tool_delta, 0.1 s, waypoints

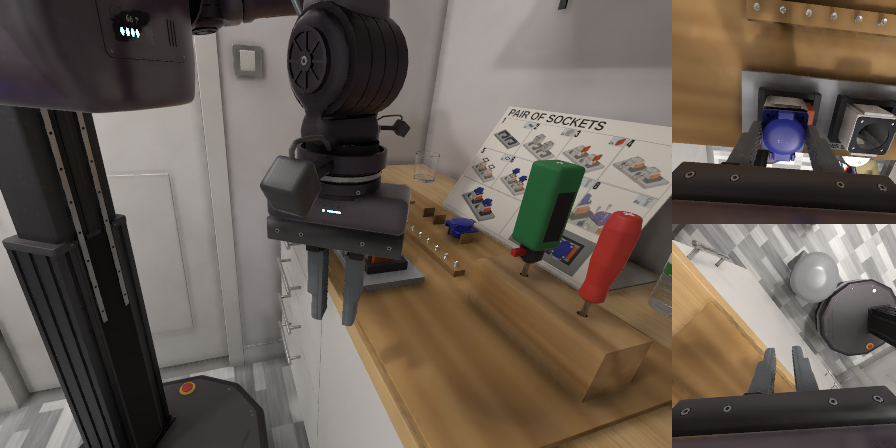R 8 201 257, 1 100 0, -97 1 26, 19. L 50 230 622, 0 100 -1, 31 -1 -95, 50. Base. Camera 317, 2 41 91, 100 -5 0

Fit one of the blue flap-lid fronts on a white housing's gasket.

R500500500499500501500 L500499505500501500497 B500500500
